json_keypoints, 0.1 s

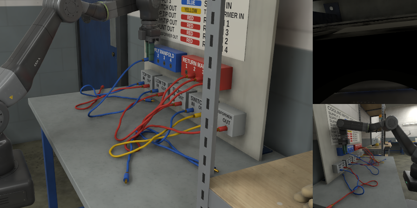R 716 201 211, 3 1 -100, -2 -100 -1, 13. Base. Camera 59 -1128 498, 44 84 -31, 89 -46 1
{"arm": {"points": [712.8, 199.3, 331.3, 716.2, 217.2, 211.5, 715.6, 184.0, 211.1]}, "base": [0.0, 0.0, 0.000]}

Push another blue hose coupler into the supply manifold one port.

{"arm": {"points": [713.9, 198.8, 331.2, 717.9, 209.1, 211.2, 717.5, 188.8, 211.2]}, "base": [0.1, 0.1, 0.000]}
